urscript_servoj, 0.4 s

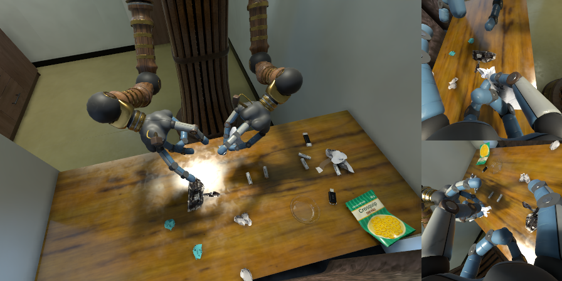R joints 16 32 -4 96 58 -107 128, 760 -162 1062, 24 76 -60, -24 -56 -80, 70, tips 0 -45 179, 109 0 179, 0 45 179, 26 0 114. L joints 0 26 -9 98 46 -94 70, 738 -42 994, 22 -72 -66, -76 -55 35, 2, tips 0 8 177, 139 0 161, 1 -14 180, 26 0 114. Torso joints 395. Camera 1116 -163 1610, -55 8 -83, 22 97 -5
servoj([0.2710, 0.5547, -0.0713, 1.6820, 1.0206, -1.8640, 2.2373]) # right
rq_move(163) # right
set_thumb([0.000, -0.045, 0.179]) # right
set_index([0.109, 0.000, 0.179]) # right
set_middle([0.000, 0.045, 0.179]) # right
set_ring([0.026, 0.000, 0.114]) # right
servoj([-0.0082, 0.4511, -0.1644, 1.7177, 0.8092, -1.6362, 1.2247]) # left
rq_move(252) # left
set_thumb([0.000, 0.008, 0.177]) # left
set_index([0.139, 0.000, 0.161]) # left
set_middle([0.001, -0.014, 0.180]) # left
set_ring([0.026, 0.000, 0.114]) # left
set_torso([0.395])

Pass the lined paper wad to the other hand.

servoj([0.2711, 0.5544, -0.0717, 1.6833, 1.0199, -1.8626, 2.2355]) # right
rq_move(164) # right
servoj([-0.0711, 0.4868, -0.1514, 1.6610, 0.8212, -1.5422, 1.3231]) # left
rq_move(255) # left
set_thumb([0.000, 0.005, 0.176]) # left
set_index([0.140, 0.000, 0.160]) # left
set_middle([0.000, -0.008, 0.177]) # left
set_ring([0.026, 0.000, 0.113]) # left
